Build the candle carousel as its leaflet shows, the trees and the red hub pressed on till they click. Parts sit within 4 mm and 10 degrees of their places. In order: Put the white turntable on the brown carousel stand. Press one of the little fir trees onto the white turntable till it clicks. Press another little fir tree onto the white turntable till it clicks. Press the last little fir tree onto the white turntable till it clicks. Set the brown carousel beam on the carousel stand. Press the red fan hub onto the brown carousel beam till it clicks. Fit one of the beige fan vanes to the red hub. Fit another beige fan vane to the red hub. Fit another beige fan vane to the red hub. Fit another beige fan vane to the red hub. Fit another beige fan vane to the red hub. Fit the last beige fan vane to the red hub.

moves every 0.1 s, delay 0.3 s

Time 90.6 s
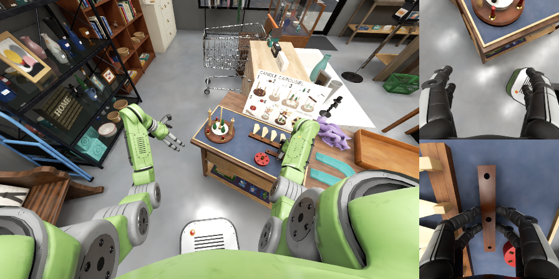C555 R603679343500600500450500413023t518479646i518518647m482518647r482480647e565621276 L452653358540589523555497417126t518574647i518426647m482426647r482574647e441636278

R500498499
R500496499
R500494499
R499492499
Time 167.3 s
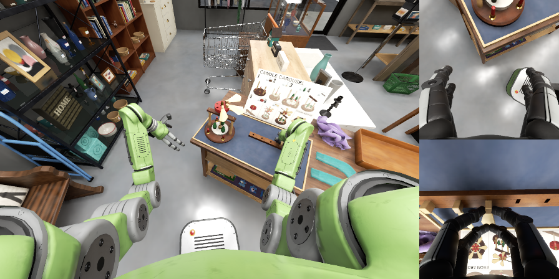C555 R609669364522589539413500549006t519488646i518511646m482505645r482495645e561633273 L452652358540589523555497417126t518574647i518426647m482426647r482574647e440636279

R500493499
R500497499
hold
hold
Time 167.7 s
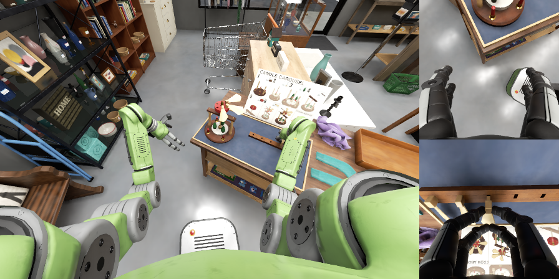C555 R609666364522589539413500549006t519488646i518511646m482505645r482495645e561632273 L452652358540589523555497417126t518574647i518426647m482426647r482574647e440636279

R494490502500499500500
R486481505501498500500
R477472511501496499500
R469467515500494499500
R464463517501493500500
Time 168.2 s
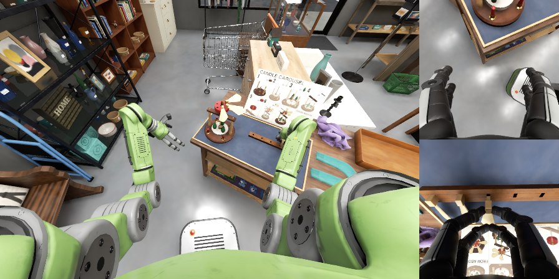C555 R607663365522589540412500548006t519488646i518511646m482505645r482495645e561631274 L452652358540589523555497417126t518574647i518426647m482426647r482574647e440636279

R463463518501493500500
R463464519501493500500
R462464519501492500500
R462464519501492500500
